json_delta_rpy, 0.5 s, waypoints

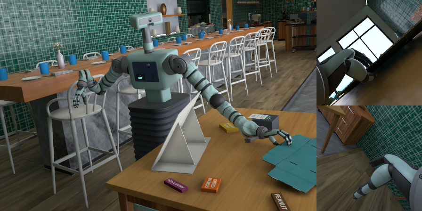R 363 -337 182, 8 2 -100, 96 26 9, 81, tips 13 -10 103, 18 89 104, 3 90 105. L 238 865 32, 22 74 -64, -7 -64 -77, 21, tips 13 -24 103, 18 -57 105, 4 -59 105. Base. Camera 1647 1155 642, -79 -55 -26, -55 83 -10

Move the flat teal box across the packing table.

{"right": {"position": {"x": 0.1, "y": 0.2, "z": -0.1}, "thumb": {"thumb_x": -0.1, "thumb_y": 0.1, "thumb_z": 0.0}, "index": {"index_x": 0.0, "index_y": -0.1, "index_z": 0.0}, "middle": {"middle_x": 0.0, "middle_y": -0.1, "middle_z": 0.0}}, "left": {"position": {"x": 1.1, "y": 2.5, "z": 1.1}, "rotation": {"roll": 1.6, "pitch": -0.1, "yaw": 0.3}, "grip": 0.14, "thumb": {"thumb_x": 0.1, "thumb_y": -2.0, "thumb_z": 1.2}, "index": {"index_x": 0.0, "index_y": 4.4, "index_z": 0.2}, "middle": {"middle_x": 0.0, "middle_y": 5.4, "middle_z": -0.3}}, "base": {"forward": 0.0, "left": -0.1, "turn_left": 0.0}}
